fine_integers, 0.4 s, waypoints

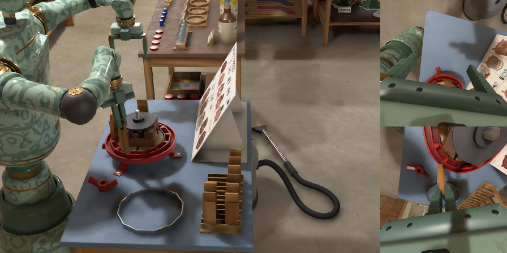R 399 -164 1007, 12 -18 -98, 85 53 1, 8. L 407 243 1056, 0 0 -100, 99 -11 0, 110. Base. Camera 602 -1648 1915, 1 85 -53, 100 -4 -4
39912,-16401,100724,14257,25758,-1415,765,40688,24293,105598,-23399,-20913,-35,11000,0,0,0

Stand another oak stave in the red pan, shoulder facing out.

34408,-9896,100644,16270,24686,-1677,0,40684,24312,105603,-23410,-20933,-26,11000,3,2,1
